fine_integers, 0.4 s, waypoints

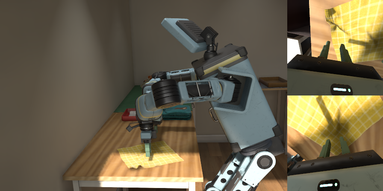R 422 16 867, 1 2 -100, 98 -21 0, 30. L 424 210 855, -1 0 -100, -1 -100 0, 33. Base. Camera 263 1467 1430, 13 -97 -22, -99 -12 -6
42226,1583,86662,-24352,-19643,-346,3010,42369,20996,85517,31369,-140,-182,3282,0,0,0

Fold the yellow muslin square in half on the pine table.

45758,-1327,85932,-22109,-22196,-287,3168,40755,20205,84821,30576,-6947,-270,3341,-3,-18,0
